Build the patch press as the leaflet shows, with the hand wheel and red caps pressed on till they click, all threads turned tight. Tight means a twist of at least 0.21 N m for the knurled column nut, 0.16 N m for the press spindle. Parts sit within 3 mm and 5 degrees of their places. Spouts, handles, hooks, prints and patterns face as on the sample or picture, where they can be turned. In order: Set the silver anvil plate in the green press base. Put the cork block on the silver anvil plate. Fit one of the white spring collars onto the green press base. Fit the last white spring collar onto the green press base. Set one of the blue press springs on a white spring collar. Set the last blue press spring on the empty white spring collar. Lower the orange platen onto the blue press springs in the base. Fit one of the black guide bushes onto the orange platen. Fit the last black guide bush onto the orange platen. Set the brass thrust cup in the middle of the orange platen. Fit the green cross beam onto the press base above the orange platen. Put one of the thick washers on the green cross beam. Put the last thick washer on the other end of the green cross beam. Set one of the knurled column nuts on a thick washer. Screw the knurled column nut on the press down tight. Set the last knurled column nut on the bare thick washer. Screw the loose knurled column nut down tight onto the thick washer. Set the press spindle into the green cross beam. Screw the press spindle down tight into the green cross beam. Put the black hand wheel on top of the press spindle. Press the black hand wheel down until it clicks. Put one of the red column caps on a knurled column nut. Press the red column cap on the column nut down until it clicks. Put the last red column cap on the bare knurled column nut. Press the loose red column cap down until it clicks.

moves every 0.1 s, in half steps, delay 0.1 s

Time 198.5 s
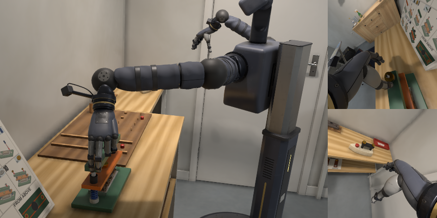C519 R562583762500600500424500565096t515488623i521606624m504606625r487607622l472604602e653570747 L461612461500600499491501600069t515500624i523416625m506416625r490460566l479461559e538558503

L485502463t496494500
L469502475t500493500
L459502498t505493501
L460502518t510494501
L468502536t513499502
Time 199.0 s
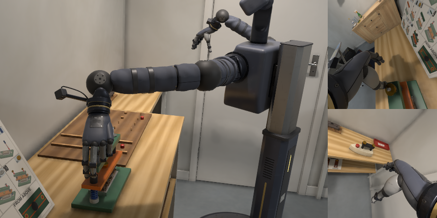C519 R562583762500600500424500565096t515488623i521606624m504606625r487607622l472604602e653570747 L457612456500600499491501600053t505484623i523416625m506416625r490460566l479461559e532560505

R500502503 L483504546t514506502
L503506548t511514502
L521506540t506522502e531496490
L534506519t497528501e538498488
R500500503 L542502492t490524500
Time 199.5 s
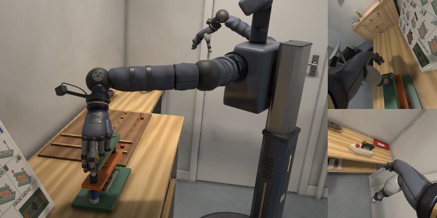C519 R562583762500600500424500565096t515488623i521606624m504606625r487607622l472604602e654570747 L456612464500600499491501600055t528486625i523416625m506416625r490460566l479461559e534559505

L531498469t492512499
R498498496 L511500458t492504499
L487504461t492496500
L470502473t497490500
L460502494t504488501
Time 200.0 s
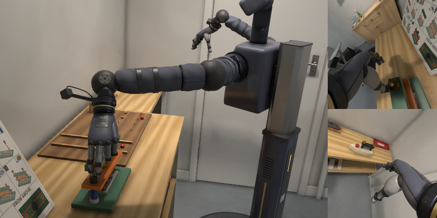C519 R562583762500600500424500565096t515488623i521606624m504606625r487607622l472604602e653570747 L460612457500600499491501600073t506504623i523416625m506416625r490460566l479461559e537559504

R500500500 L456504517t511490501
R499500501 L464504535t516494502
R497502503 L477504547t520499502
R497502503 L496506550t520509502
L514508542t514519502
